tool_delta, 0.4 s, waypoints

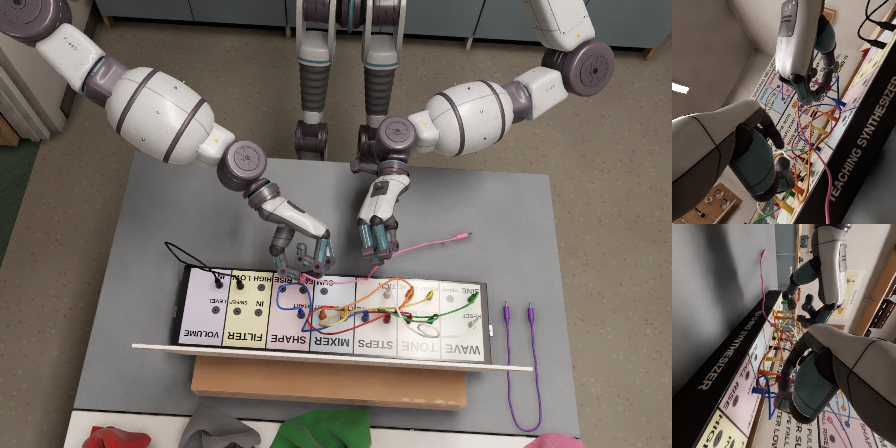R -34 1065 383, 1 53 -85, 99 -10 -6, 0, tips 26 42 134, 28 67 136, 9 56 78. L 127 1064 424, 22 57 -79, 43 67 61, 7, tips 24 -39 133, 26 -78 135, 9 -54 93. Base. Camera 1194, 2 90 43, 100 -3 0

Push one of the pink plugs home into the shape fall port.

R521497513500499501500t500506497i500494497m500500500 L500500500500500500501t500500501i500499500m500500499 B500500500
